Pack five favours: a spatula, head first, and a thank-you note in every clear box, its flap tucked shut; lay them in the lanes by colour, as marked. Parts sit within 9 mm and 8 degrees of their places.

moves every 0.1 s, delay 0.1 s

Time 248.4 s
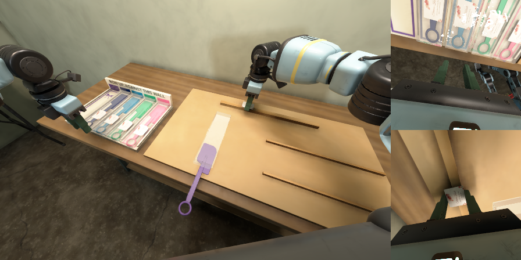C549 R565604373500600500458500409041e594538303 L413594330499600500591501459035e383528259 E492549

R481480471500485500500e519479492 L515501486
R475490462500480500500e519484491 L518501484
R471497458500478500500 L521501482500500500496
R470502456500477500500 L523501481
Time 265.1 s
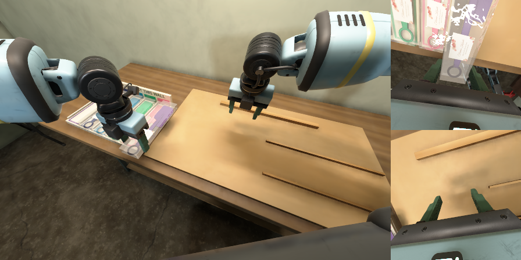C549 R548588341511597524592499461070e609520294 L459594313500600500591500459061e398523271 E492549

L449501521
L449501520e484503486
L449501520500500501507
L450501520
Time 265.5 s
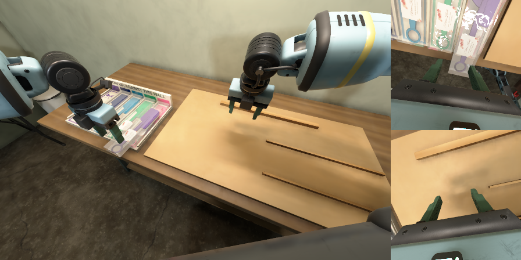C549 R548588341511597524592499461070e609520294 L437595322500600500591500459059e389526264 E492549

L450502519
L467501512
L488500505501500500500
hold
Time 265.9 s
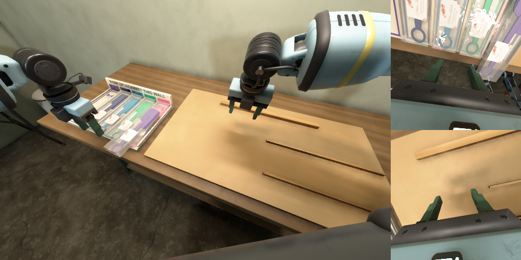C549 R548588341511597524592499461070e610520294 L421595329500600499591500459059e385529261 E492549

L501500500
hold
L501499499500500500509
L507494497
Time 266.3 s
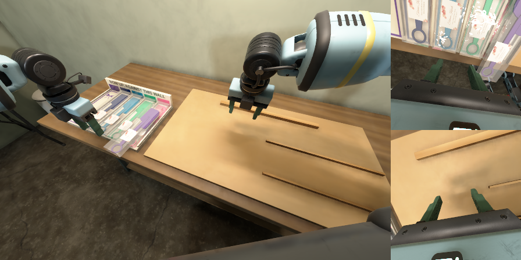C549 R548588341511597524592499461070e609520294 L421595329500600500591500459059e385529261 E492549

L516490494500500500512
L527491490500501500500
L535495486500501500506
L537498485500502500500
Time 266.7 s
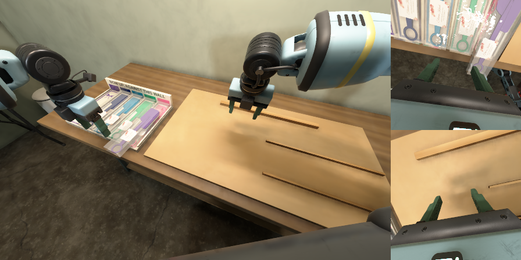C549 R548588341511597524592499461070e609520294 L431592325500600500591500458081e386527262 E492549

L535500486e510492508
L527500489500501500500e509493507
L519500492
L509500496
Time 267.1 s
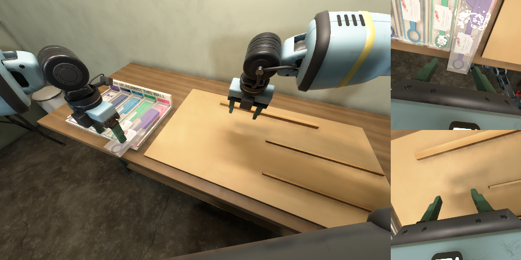C549 R548588341511597524592499461070e609520294 L443592320499600501590501457081e389525265 E492549

L503500499500500500503
hold
hold
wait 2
L500510500500500500493
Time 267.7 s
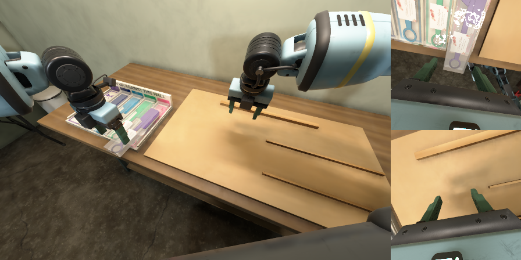C549 R548588341511597524592499461070e609520294 L444592319499600501590501457084e389525265 E492549

L500520500500500500487
L501524500
L501521500
L500514500
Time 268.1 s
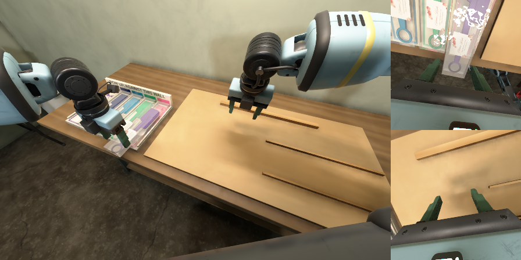C549 R548588341511597524592499461070e609520294 L444599319499600501590501457071e390529266 E492549

L500507500
L500502500
hold
hold
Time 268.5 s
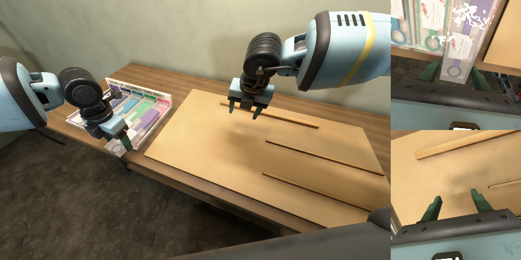C549 R548588341511597524592499461070e609520294 L444602319499600501590501457071e390530266 E492549

L500500500500500500488
hold
hold
hold
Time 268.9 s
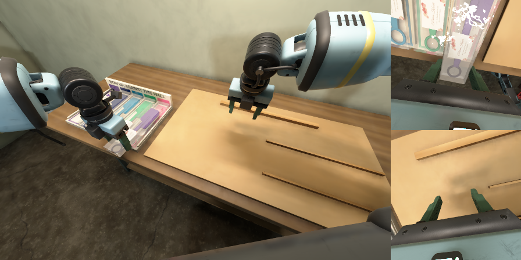C549 R548588341511597524592499461070e609520294 L444602319499600501590501457061e390530266 E492549

L500499500
L500492500500500500497
L500484500
L500482500e500488497
L500484500
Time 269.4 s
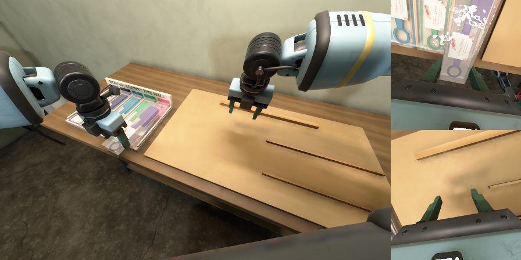C549 R548588341511597524592499461070e609520294 L444598319499600501590501457061e389529266 E492549

L500491500
L500497500
hold
hold
L490500504
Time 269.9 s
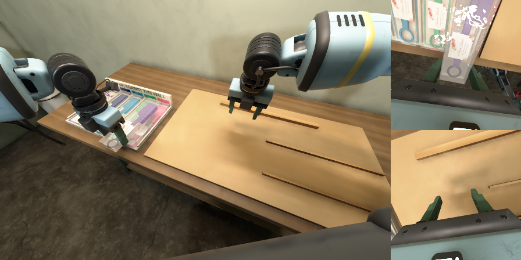C549 R548588341511597524592499461070e609520294 L444595319499600501590501457061e390526265 E492549

L478501509
L466502514
L460502516
L458502517
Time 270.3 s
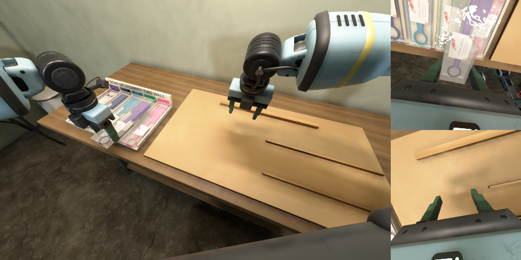C549 R548588341511597524592499461070e609520294 L433595324499600500590501457061e387528263 E492549

L457502517500499500500e494503494
L457502517e496502496
L457501517e497505498
L458502517e499506500
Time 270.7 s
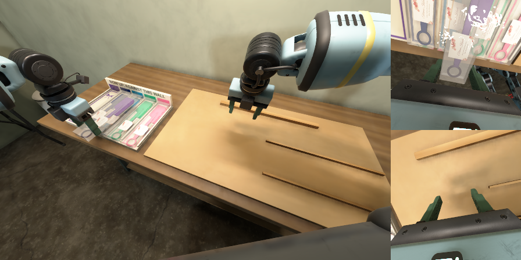C549 R548588341511597524592499461070e609521294 L415596331500600500590500457061e384530261 E492549

L457503516500499500500e501506503
L457501517e504505506
L458502517e507505509
L458502517
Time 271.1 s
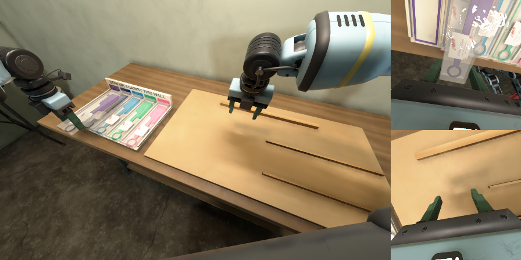C549 R548588341511597524592499461070e609520294 L394597340500600499591500458061e386533263 E492549

L460501516
L467501513
L476501510
L488500506
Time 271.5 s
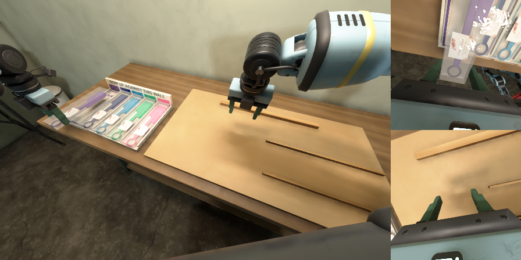C549 R548588341511597524592499461070e609520294 L380597345500600499591500458061e392537269 E492549

hold
hold
hold
L499506500
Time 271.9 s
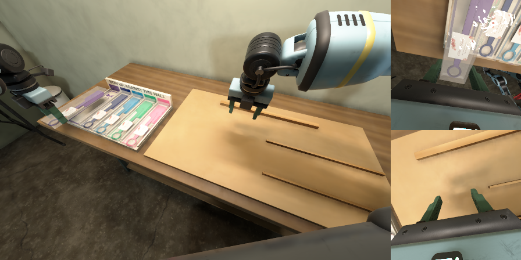C549 R548588341511597524592499461070e609520294 L379597346500600499591500458061e392537270 E492549

L499513500500499500500
L500516500
L500515501
L500514500
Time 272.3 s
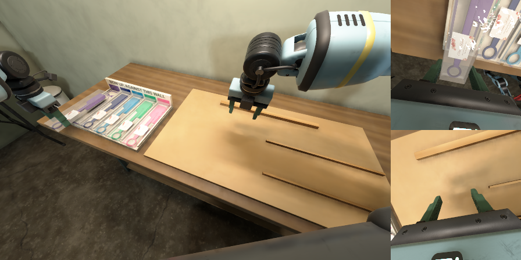C549 R548588341511597524592499461070e609520294 L379603346500600499591500459061e392539270 E492549

L500511500
L500508500
L500506500
hold
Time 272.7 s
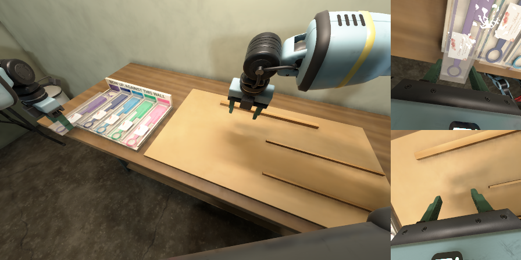C549 R548588341511597524592499461070e609520294 L379607346500600499591500459061e392542270 E492549

L501500500500500500510
hold
L500500500
hold
hold
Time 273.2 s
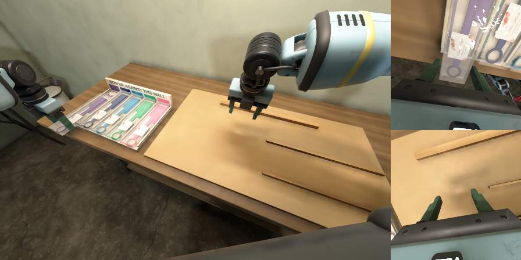C549 R548588341511597524592499461070e609520294 L379607346500600499591500459071e392542270 E492549

hold
L494499488494500503500
L489498475489500505500
L488498471488500506500e494492496
L488498474488500505500
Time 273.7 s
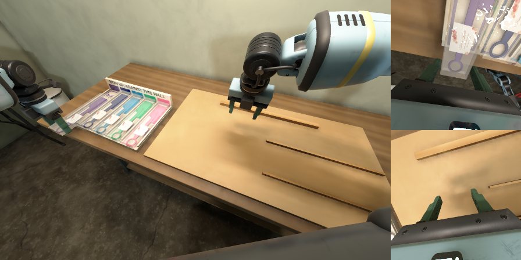C549 R548588341511597524592499461070e609520294 L377607341496600492591500459071e392542270 E492549

L493499485492500503500
L498500495
hold
L500500500500500500464
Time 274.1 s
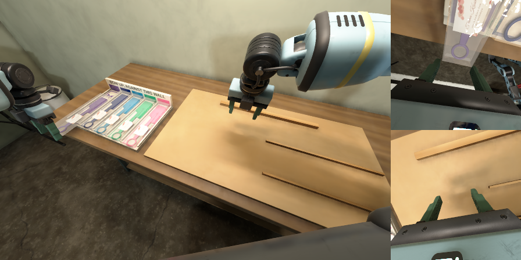C549 R548588341511597524592499461070e609520294 L374607334491598480591500459071e391540269 E492549

hold
hold
hold
hold
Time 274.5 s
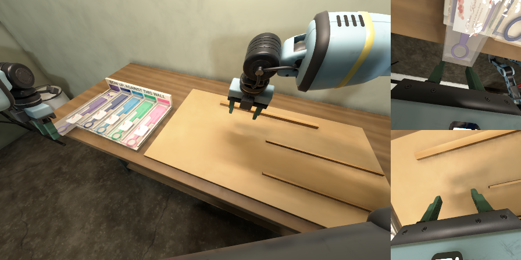C549 R548588341511597524592499461070e609520294 L374607334491598480591500459041e391540269 E492549

hold
L501500501
L502500504
L504500508501500500500
L506500514504500499500
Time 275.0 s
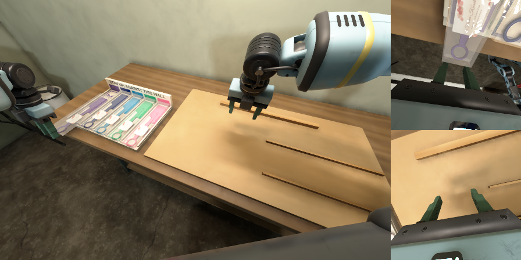C549 R548588341511597524592499461070e609520294 L374607335491598480591500459035e392541270 E492549

L508501518507500497500
L509501520508500496500
L508501520508500496500
L508500518507500497500
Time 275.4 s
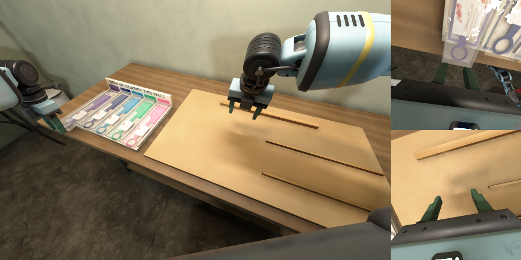C549 R548588341511597524592499461070e609520294 L377607341494599488591500459035e395542272 E492549

L506500515506500498500
L505501512505500498500
L504500509504500498504
L500494500
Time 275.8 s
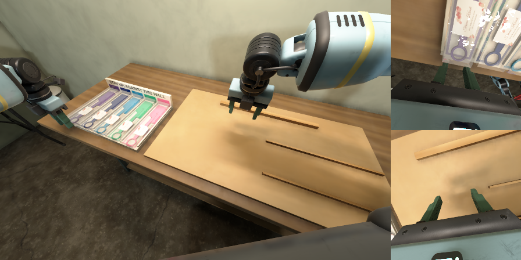C549 R548588341511597524592499461070e609520294 L380607348498600497591500459035e398543274 E492549

L496487492501500500517
L495475490
L496464492500500500516
L499457495e496475495
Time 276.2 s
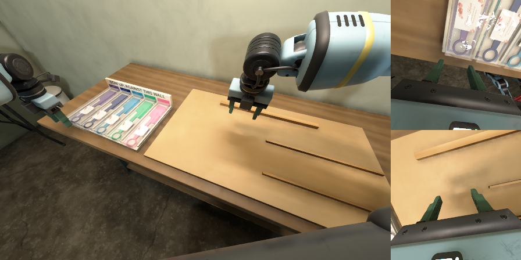C549 R548588341511597524592499461070e609520294 L379602346499600500591501459056e393540271 E492549

L499456497500500500510
L500456499
L500461500500500500505
L500470500
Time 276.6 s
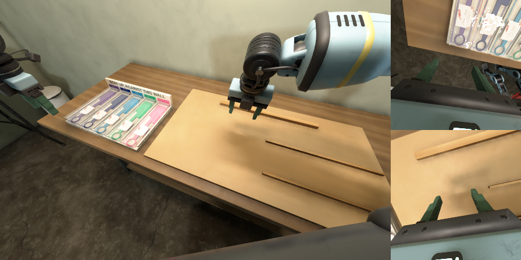C549 R548588341511597524592499461070e609520294 L379583345499600500591501459079e392530269 E492549

L500479500
L500489500
hold
hold
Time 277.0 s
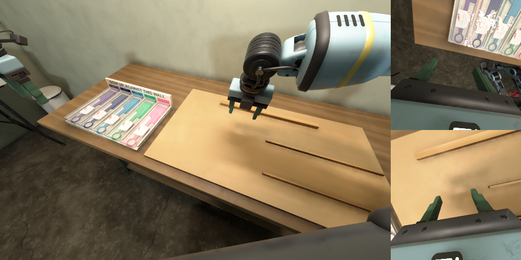C549 R548588341511597524592499461070e609520294 L379573345499600500591501459084e394526270 E492549

hold
hold
hold
hold
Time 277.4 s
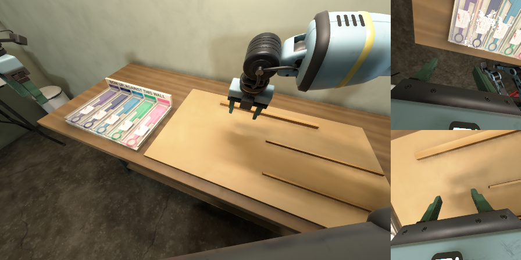C549 R548588341511597524592499461070e609520294 L379573345499600500591501459084e394526270 E492549

hold
hold
hold
hold
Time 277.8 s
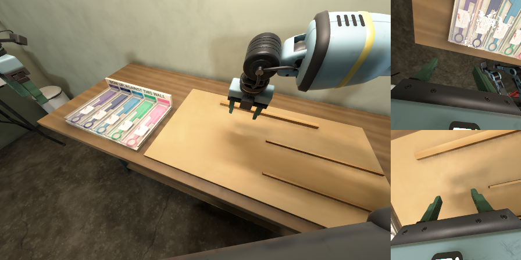C549 R548588341511597524592499461070e609520294 L379573345499600500591501459084e394526270 E492549

done
